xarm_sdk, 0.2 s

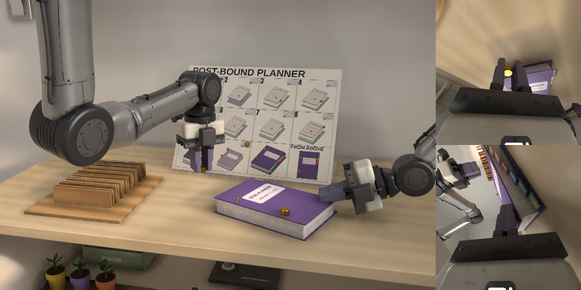R 146 -221 807, 44 84 -32, -15 -29 -95, 0. L 305 5 844, 0 0 -100, 18 -98 0, 16. Base. Camera -636 216 1184, 92 -25 -29, -26 -96 -1
right.set_servo_cartesian([145.7, -221.1, 807.1, -108.8, -0.1, -27.7])
right.set_gripper_position(0)
left.set_servo_cartesian([304.9, 4.7, 843.9, 180.0, -0.2, 10.4])
left.set_gripper_position(145)
base.move(0.0, 0.0, 0.0)

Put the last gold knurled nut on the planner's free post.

right.set_servo_cartesian([145.1, -221.0, 805.3, -109.2, -0.1, -27.5])
left.set_servo_cartesian([255.0, -16.4, 842.6, 180.0, -0.2, 31.3])
left.set_gripper_position(0)
base.move(0.0, 0.1, 0.0)
